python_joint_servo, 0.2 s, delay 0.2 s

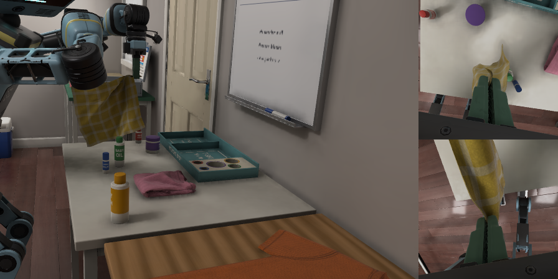R joints 119 31 -64 129 108 -95 95, 328 -65 1058, -4 25 -97, 10 -96 -25, 2. L joints 135 3 -85 68 -75 98 -107, 530 -39 1085, 1 -6 -100, 10 -99 6, 3. Torso joints 394. Base. Camera 390 -1451 1248, 28 92 -26, 96 -27 7
right.servo_j([2.084, 0.547, -1.110, 2.253, 1.888, -1.666, 1.663])
right.gripper.move(0.002)
left.servo_j([2.354, 0.047, -1.487, 1.178, -1.311, 1.715, -1.871])
left.gripper.move(0.003)
torso.move(0.394)
base.move(0.000, 0.000, 0.000)

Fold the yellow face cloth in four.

right.servo_j([2.070, 0.638, -1.080, 2.288, 1.922, -1.692, 1.614])
right.gripper.move(0.005)
left.servo_j([2.358, -0.058, -1.496, 1.058, -1.321, 1.726, -1.889])
left.gripper.move(0.000)
